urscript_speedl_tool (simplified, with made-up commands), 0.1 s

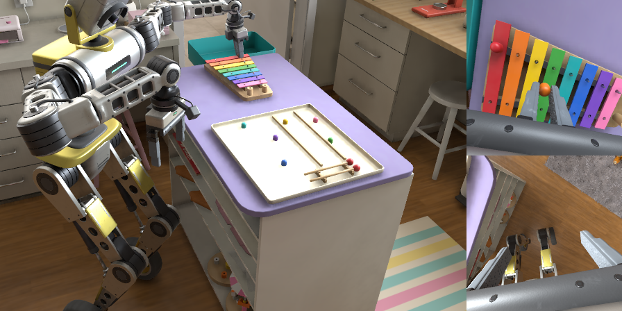R -146 701 1022, 0 100 0, -40 0 -92, 110. L 44 840 1926, 15 99 7, 44 -1 -90, 17. Base. Camera 1719, 1 58 82, 100 -2 0

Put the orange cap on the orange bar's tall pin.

right: speedl(in_tool([0.000, 0.000, 0.000, 0.00, 0.00, 0.00]), a=5)
right: rq_move(0)
left: speedl(in_tool([0.108, -0.173, 0.037, -0.01, 0.05, 0.14]), a=5)
left: rq_move(255)
set_base([0.000, 0.000, 0.00])
